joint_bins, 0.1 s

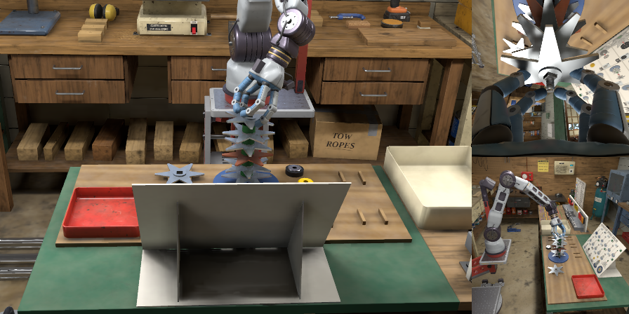R joints -8 16 114 -48 46 12, 816 -58 230, 29 -50 -81, 86 50 0, 60, tips 19 -38 147, 18 38 146, -18 14 142, -18 -14 142. Torso joints 422. Base. Camera 2215 -193 844, -88 7 -47, 7 100 3

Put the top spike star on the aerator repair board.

128 125 125 131 131 123 91 128 128 128 128 128 128 128 128 128 128 128 128 128 128 128 128
